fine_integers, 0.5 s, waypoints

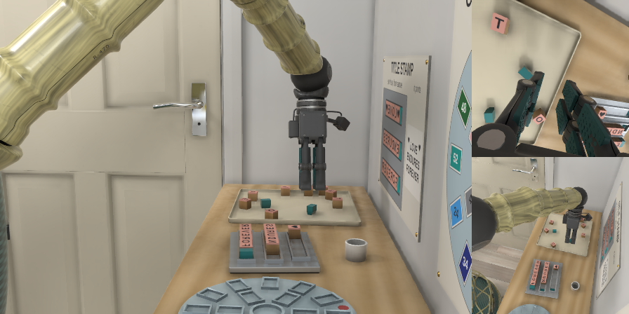R 799 -90 887, -8 -17 -98, -48 -86 19, 30. Camera 147 -1005 1150, 45 87 -18, 89 -46 -1
79920,-9030,88724,28616,-7520,-586,3040

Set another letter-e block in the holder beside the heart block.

90179,-513,86707,30876,4414,-174,3042
